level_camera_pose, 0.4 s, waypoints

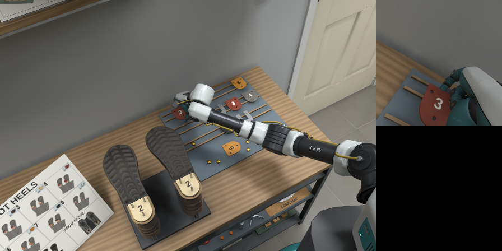R -114 1126 890, -17 98 -8, -48 -1 88, 42, tips 16 9 122, 16 87 121, 6 45 63, -10 42 56, -22 42 51. Base. Camera 1956, -6 81 59, 100 7 0
R471781472483598492452499588042t500500500i500500500m500500500r500500500l500500500 B500500500

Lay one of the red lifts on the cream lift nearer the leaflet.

R472781473482598492452499588026t500508499i501488499l501499500 B468509503
